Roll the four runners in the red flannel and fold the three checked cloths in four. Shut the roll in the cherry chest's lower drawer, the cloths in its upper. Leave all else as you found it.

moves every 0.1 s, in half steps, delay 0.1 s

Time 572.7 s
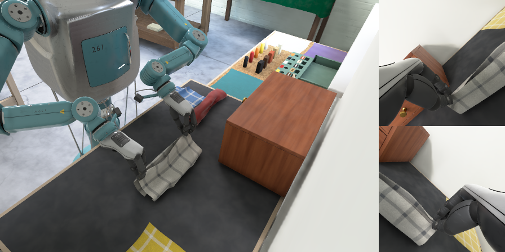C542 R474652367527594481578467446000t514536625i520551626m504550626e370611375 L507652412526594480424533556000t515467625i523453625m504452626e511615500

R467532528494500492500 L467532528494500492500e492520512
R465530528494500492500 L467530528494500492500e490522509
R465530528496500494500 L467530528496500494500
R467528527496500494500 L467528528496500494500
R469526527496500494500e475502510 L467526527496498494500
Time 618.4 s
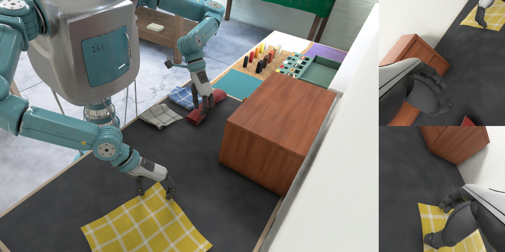C542 R486667363504599487600496500061t517509624i521585626m504585626e393593369 L519645435500600500444500583024t515473624i521434625m504433625e529595526

R500506555
R500504555t499500500
R497504556502500501500
R497502556
R498500554
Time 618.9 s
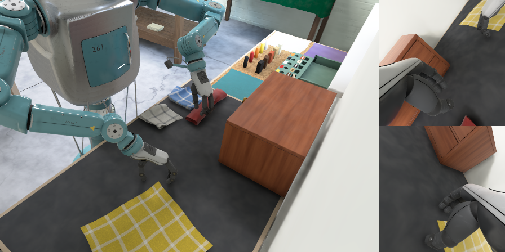C542 R485668378503599488600497499062t514508624i521585626m504585626e393596369 L519645435500600500444500583024t515473624i521434625m504433625e529595526

R498498554
R498498554t501500500
R498500554503500499500
R498504554
R500504555
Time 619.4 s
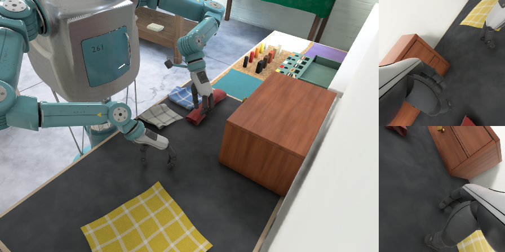C542 R485668392503599488600497499062t515508624i521585626m504585626e394600371 L519645435500600500444500583024t515473624i521434625m504433625e529595526

R500504555
R498504554
R496502554502500501500
R497500545
R499498532
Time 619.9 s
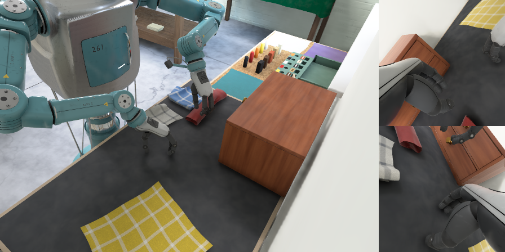C542 R484668407503599489600497499062t514508624i521585626m504585626e399604373 L519645435500600500444500583024t515473624i521434625m504433625e529595526

R500498517
R499500508
hold
hold
hold
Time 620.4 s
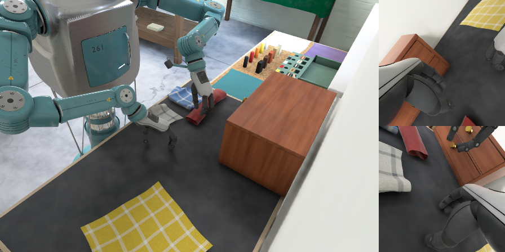C542 R484668412503599490600497499062t515508624i521585626m504585626e400606374 L519645435500600500444500583024t515473624i521434625m504433625e529595526

R501496492t500494500i500506500m500506500
R502492484502502501500t500489500i500511500m500512500
R501486473504504501500t500484500i500516500m500516500
R500482464506504502500t500487499i500510499m500513499
R500480451506504502500i500507499
R502484441504506501500
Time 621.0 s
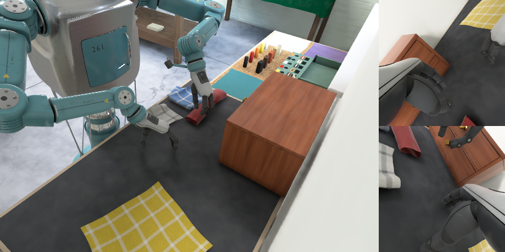C542 R484665406502600492600498497094t515492624i521601625m504601626e398603372 L519645435500600500444500583024t515473624i521434625m504433625e529595526

R501492430504510499500m500501500
R501496424504510499500
R503498420503510499500e482480491
R503498420503510499500
R503498420503512499500
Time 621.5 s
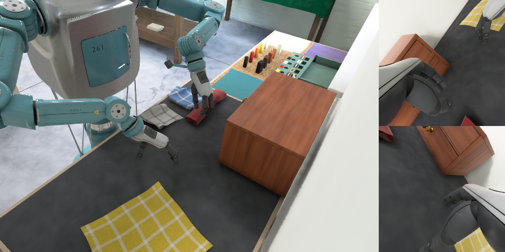C542 R485663388502600496599498489096t515490623i521604625m504604625e392598370 L519645435500600500444500583024t515473624i521434625m504433625e529595526

R501500420504512499500
R501500420504510499500
R503498420503510499500
R503498427502510501500
R502502435502508501500
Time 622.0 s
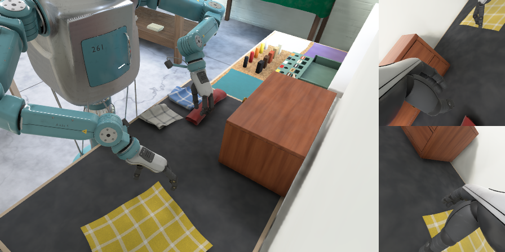C542 R485663367502600499598498479096t515490623i521604625m504604625e390595369 L519645435500600500444500583024t515473624i521434625m504433625e529595526

R501508449500506500500
R501512462
R501514473500504500500
R500514481
R501516490
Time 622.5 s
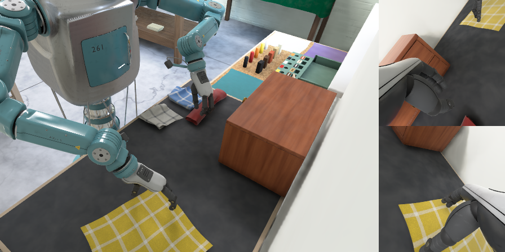C542 R485665354501600500597499474096t515490623i521604625m504604625e393596369 L519645435500600500444500583024t515473624i521434625m504433625e529595526

R501514496
R500510500
R500508500
hold
hold
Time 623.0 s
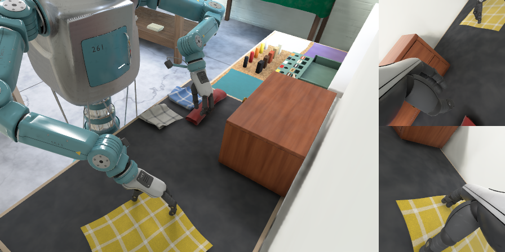C542 R485668353501600500596499474096t515490623i521604625m504604625e394598370 L519645435500600500444500583024t515473624i521434625m504433625e529595526

hold
R498502499
R498504499
R500506500
R500506500
hold
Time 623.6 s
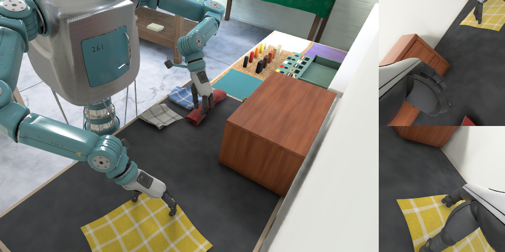C542 R485668353502600500596499474096t515490623i521604625m504604625e394598370 L519645435500600500444500583024t515473624i521434625m504433625e529595526

hold
R499504504
R499506510500498500500
R499506521
R499506532500496500500
R499506540500494500500t502500500m501500501
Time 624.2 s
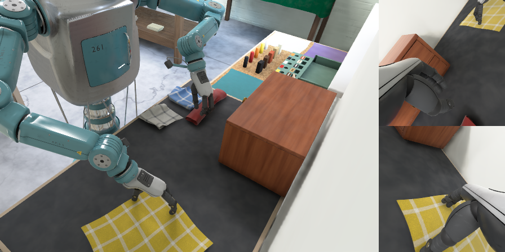C542 R485669355502600500597498474096t514489623i521604625m504604625e393598370 L519645435500600500444500583024t515473624i521434625m504433625e529595526

R497506544500494500500
R497506545500494500500
R498506548500492500500t502501500
R499508546502492501500t503501500
R497508544502494501500
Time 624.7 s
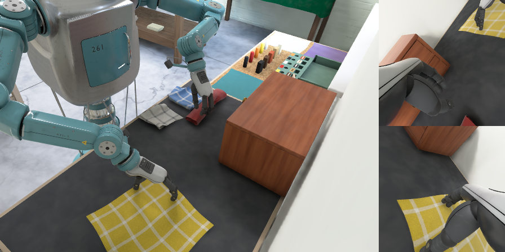C542 R485668365502600499598498480096t514489623i521604625m504605626e391599370 L519645435500600500444500583024t515473624i521434625m504433625e529595526

R497506539502496501500t503502500m500499500
R498506529500496500500t502503500m500498500
R498508516t502504501
hold
R499506504
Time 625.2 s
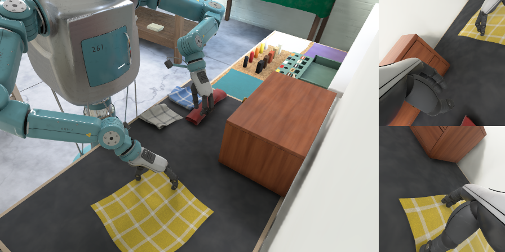C542 R485669373502600499599497484096t515491623i521604625m504604625e391600370 L519645435500600500444500583024t515473624i521434625m504433625e529595526

R499506502502500501500
hold
Rt502502500
hold
hold
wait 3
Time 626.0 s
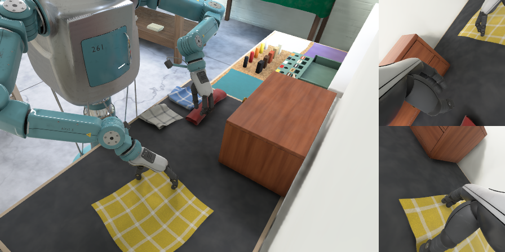C542 R485668374502600500599498484096t516492623i521604625m504604625e391600370 L519645435500600500444500583024t515473624i521434625m504433625e529595526

hold
Rt500502501
hold
hold
Rt500502500
Rm501500500
hold
hold
hold
hold
hold
Rm500499500
hold
hold
Rt500502501
hold
hold
hold
hold
hold
Rt499501500
hold
hold
Rm500500501
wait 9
Rm500500499
hold
hold
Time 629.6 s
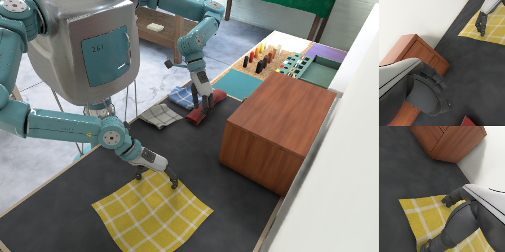C542 R485669374502600500599498484096t515493623i521604625m504604625e391600370 L519645435500600500444500583024t515473624i521434625m504433625e529595526

hold
hold
hold
Rm500500501
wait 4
R498508506500498500500t500502500
R497506514
R497506527500496500500
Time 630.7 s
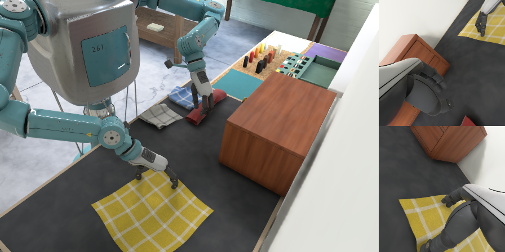C542 R485668374502600500599498484096t515493623i521604625m504605625e391600370 L519645435500600500444500583024t515473624i521434625m504433625e529595526

R497506537500494500500m500499500
R499506544500492500500t502501501
R498506548502492501500
R498506548502492501500t503501501
R498506548500492500500t503501500
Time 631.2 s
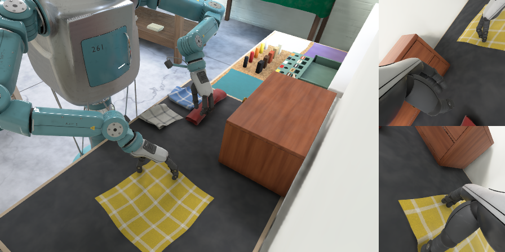C542 R485668383502600499599498489096t514493623i521604625m504605625e391601371 L519645435500600500444500583024t515473624i521434625m504433625e529595526

R499506551500492500500
R499506551500490500500t503501500m501499500
R498506548502492501500t503501500
R498506548502492501500
R498506548500492500500
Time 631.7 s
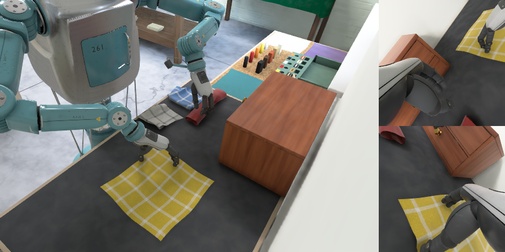C542 R485669395502600499600498497096t516493623i521604625m504604625e393603372 L519645435500600500444500583024t515473624i521434625m504433625e529595526

R499506546500492500500
R497506537502494501500
R497506527502496501500
R498506516
hold
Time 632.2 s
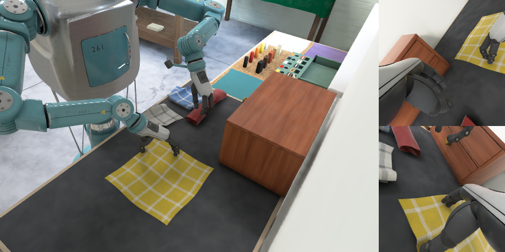C542 R485669405502600500600498502096t516493623i521604625m504605625e395605373 L519645435500600500444500583024t515473624i521434625m504433625e529595526

Rt501501500
hold
hold
hold
hold
Rt500501501
hold
hold
Rt500501500m501499501
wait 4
Rm500499500
hold
Rt500502500
Rt500501500
R498506499500498500500
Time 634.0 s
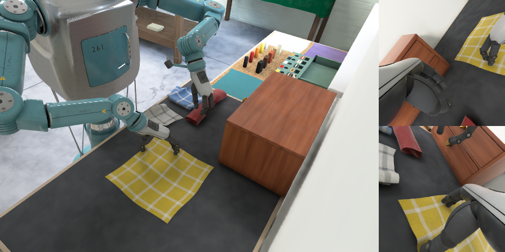C542 R485669406502600500600498502096t516493623i521604625m504604625e396606373 L519645435500600500444500583024t515473624i521434625m504433625e529595526

hold
hold
hold
hold
Rt499501500
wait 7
Rt498501500m500500501
hold
hold
hold
hold
hold
Rm501500499
Rt500501500
hold
Rm500499500
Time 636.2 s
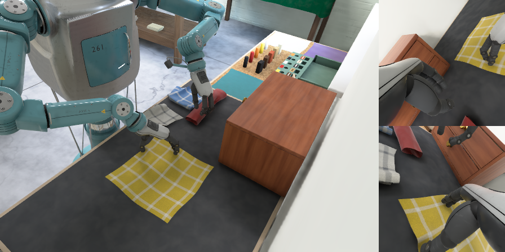C542 R485669406502600500600498503095t515494623i521604625m505605625e395606373 L519645435500600500444500583024t515473624i521434625m504433625e529595526

hold
hold
hold
hold
Rm500499501
hold
hold
hold
Rm499499500
Rt501500500
hold
hold
hold
hold
Rm500499501
hold
hold
hold
hold
hold
Rm500499500
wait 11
Rm500499500
Rt501500501m500500499
hold
Rt502501500
Rm500500501
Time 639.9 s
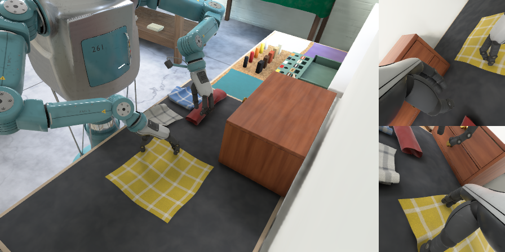C542 R485669406502600500600498503096t516493623i521604625m504604625e395606373 L519645435500600500444500583024t515473624i521434625m504433625e529595526

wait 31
Rm499500500
hold
hold
hold
hold
hold
Rm500499500
hold
hold
hold
hold
Rm501499501
hold
hold
hold
R499506502
hold
hold
hold
hold
hold
hold
hold
Rm500499500
hold
hold
R499502502
R499496502
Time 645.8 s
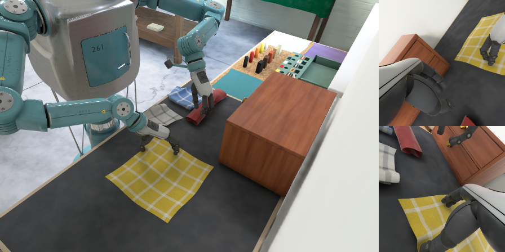C542 R485669406502600500600498503095t517494622i521604625m504604625e395606373 L519645435500600500444500583024t515473624i521434625m504433625e529595526

R500490500
R500486500t499498501m500500499
R500490500t498496501m500501500
Rt498496501
R500498500
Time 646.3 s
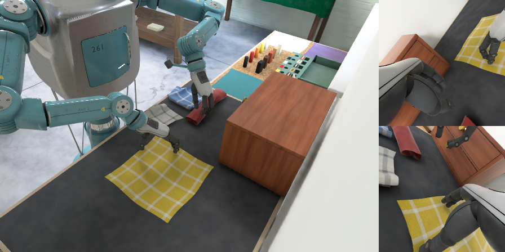C542 R484666406502600500600498503096t516491623i521604625m504604625e395605372 L519645435500600500444500583024t515473624i521434625m504433625e529595526

hold
hold
hold
R497498490500504500500t500504501i500496501m500496500 L499502496t500505500i500495500m500495500
R495494479500508500500t500510501i500491501m500491500 L496504492500498500500t500510500i500489500m500490500
R490488462501516503500t500513501i500488500m500488500 L490508486500494500500t500510500m500491500
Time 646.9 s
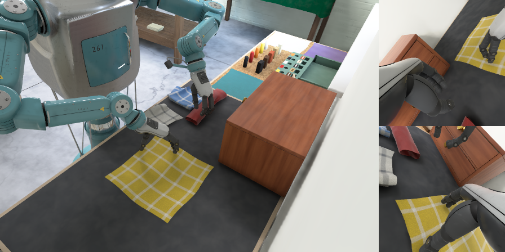C542 R484666405502600500600498501095t515491624i521601626m504602625e395604372 L519645435500600500443500582030t515476624i521431625m504430625e529595525

R486484449501520503500i500490499m500488500 L488510479500492500500t500506500m500494500
R483484439499524502500i500491500m500488500 L485514471500492500500
R481488434499526502500i500488500m500488500 L482518468502490501500e487506457
R480492429499526502500t500502498i500489500m500489500 L478522460500488500500e483510447
R482494426500526500500t500507499i500496500m500495500 L475526451500486500500e476516441
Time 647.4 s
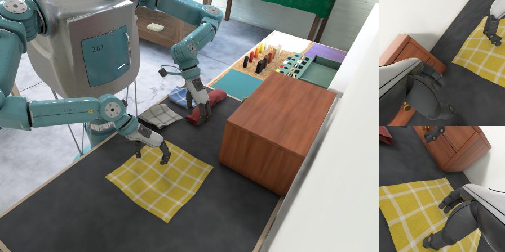C542 R480662390500600500598500481063t516504625i521582626m504583625e388602370 L515649428500600501437500578046t515484624i521423625m504423625e526597517

R480498425500528500500t500509500i500497500m500496500 L472532448500484500500e470522436
R478500424500528500500t500501500i500499500m500499500 L473530446500484500500e465520437
R479500427500526500500t500502500i500495500m500497500 L474530448499486497500e463520438
R482502430500524500500i500499500m500499500 L473530450498486499500e461518444
R486508444500520500500t500505500 L477532456500488500500
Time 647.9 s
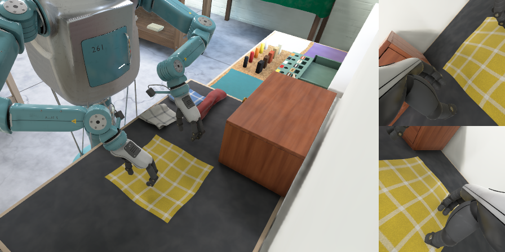C542 R474662370500600501591500458051t516511625i521576626m504577625e381599369 L508657414500600500427500568046t515484624i521423625m504422625e518602501

R489514458500516500500t500505500 L483530464500490500500
R492518469500512500500t500503500i500499500 L488530474498492499500
R495518479497508501500t499502500i500501500 L490528480498494499500
R498518489 L494526487
R499518496500502500500t500501500i500501500 L496520494
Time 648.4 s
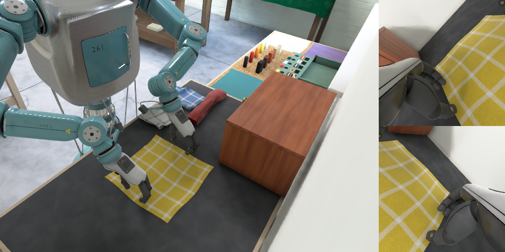C542 R472666361500600500585500447046t515515625i521577626m504577625e380600370 L504665406500600500422500562046t515484624i521423625m504422625e509606491

R499514497 L501514498
R500508500 L500508500
R500504500 L500504500
Rm500501500 L500502500
hold
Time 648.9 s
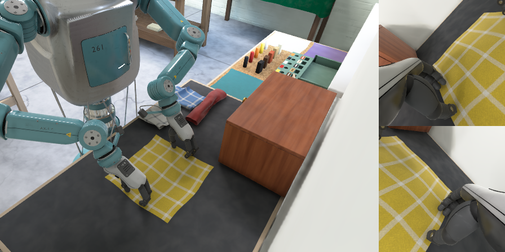C542 R472668360500600500585500447046t515516625i521578626m504577625e380601370 L504667406500600500422500562046t515484624i521423625m504422625e508608490

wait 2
R500506500 L500504500
L500508500
Rt500501499m499501500 L500510500
R500508500 L500510500
hold
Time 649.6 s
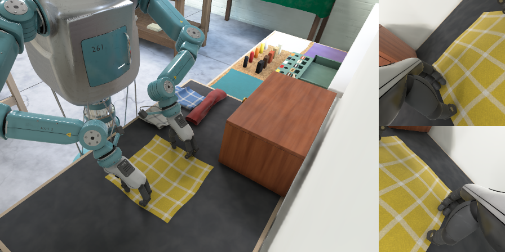C542 R472668360500600500585500447046t515516624i521578626m504577625e380601370 L504668406500600500422500562046t515484624i521423625m504423625e507608490

Rm500502501 L500508500i500499501
Ri501500500 Lm501500501
hold
Rt500500501
hold
Rt500502501i500497500m500498501 Lt500497500i500503500m500503500
Rt500505500i500495500m500495500 Lt500495500i500506500m500505500
Ri500495500
Rt500506500i500495500m500495500 Lt500495500i500506500m500505500
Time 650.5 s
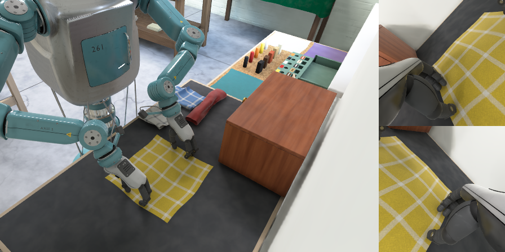C542 R472668360500600500585500447041t515518625i521574625m504574625e380602370 L504668406500600499422501562040t515482624i521427626m504427625e507608490

Ri500495500m500495500 Li500506500m500505500
Rt500505500i500495500m500495500 Lt500496500i500506500m500505500
Rt500506500i500495500m500495500 Lt500496500i500507500m500505500
Rt500506500i500495500m500495500 Lt500496500i500507500m500505500
Rt501506500i500495500m500495500 Lt501495500i500507499m500505500
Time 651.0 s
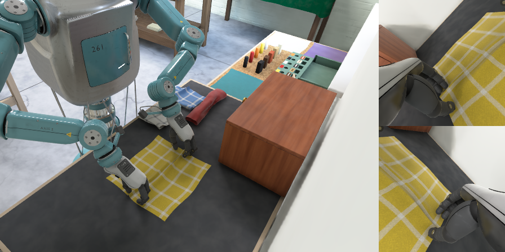C542 R472668360500600501585500447029t515522625i521566626m504567625e380601370 L504668405500600499422501562028t515477624i521434626m505434625e507608490

Rt501507499i500494500m500495500 Lt501495500i500507499m500505500
Rt501507499i500494500m500495500 Lt500495500i500506500m500505500
Rt500507500i500494500m500495500 Lt500495500i500505500m500505500
Rt500505500i500494500m500495500 Lt500494500i500505500m500505500
Rt500505500i500494500m500495500 Lt500494500i500506500m500505500
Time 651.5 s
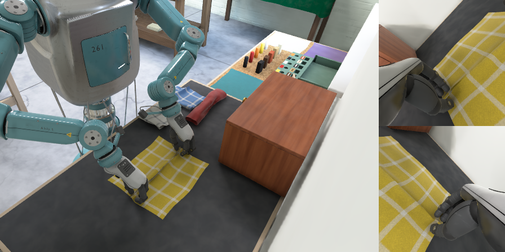C542 R472668360500600500585500447013t515530625i521558626m504559625e380601370 L504668406500600500422500562014t515472625i521443626m505442625e507608490

Rt500506500i500494500m500495500 Lt501494500i500506500m500505500
Rt500506500i500493499m500495500 Lt501493500i500506499m500505500
Rt500506500i500493498m500495500 Lt501493499i500506498m500505500
Rt500507500m500495500 Lt500498499m500505500
Rt500502499m500494500 Lt500497499i500502500
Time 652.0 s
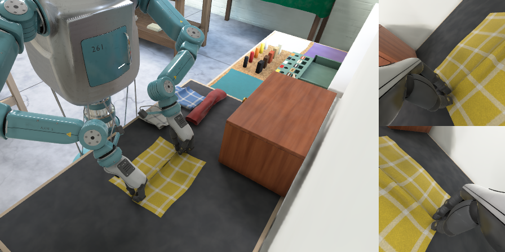C542 R472668361500600500585500447001t515535625i522550625m504552626e380601370 L504668406500600500422500562001t515466625i522451625m505450625e507608490

Rt501507498i499497499m500498499 Lt501492498i499503499m500500499
Rt501513496i499493498m501497498 Lt501486497i499506498m500501499
Rt502518494i498490496m501496497 Lt502482495i498508497m500503498
R499508497t502518494
Li499509496
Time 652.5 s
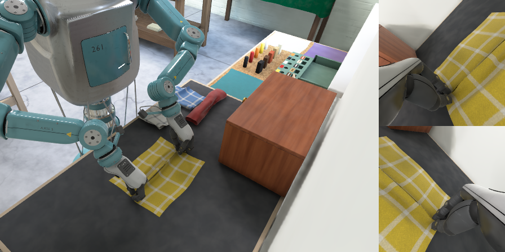C542 R472668361500600500585500447000t515536625i521548625m505550625e380601370 L504668406500600500422500562000t514465625i521451625m504451625e507608490

hold
hold
R499508496
L504508499
hold
hold
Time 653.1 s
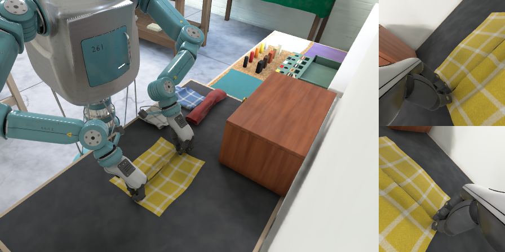C542 R472668360500600501585500447000t514535625i521548625m505549625e380601370 L504668406500600500422500562000t515464625i522450625m504451625e507608490

R501508496
L503508499
hold
L504508499
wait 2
R501508496
L504508499
